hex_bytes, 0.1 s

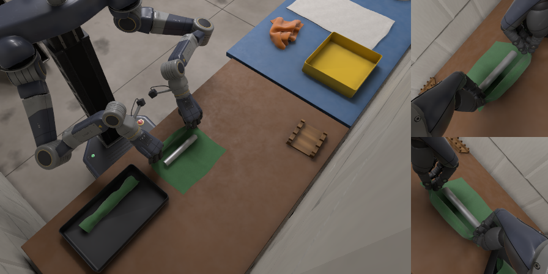R -182 1005 517, 0 100 0, 89 -1 -45, 0, tips 15 37 125, 21 49 125, 4 48 126, -12 47 122, -28 49 109. L -65 1006 645, 0 100 -1, -53 1 84, 0, tips 14 -38 126, 21 -51 126, 4 -50 126, -13 -47 122, -28 -49 110. Base. Camera 1910, 0 86 51, 100 0 0

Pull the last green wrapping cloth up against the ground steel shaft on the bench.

7F78357EB800800800FFF8008008008008008008008008008008008008008008007F37D07E6800800800FFF800800800800800800800800800800800800800800800800800800
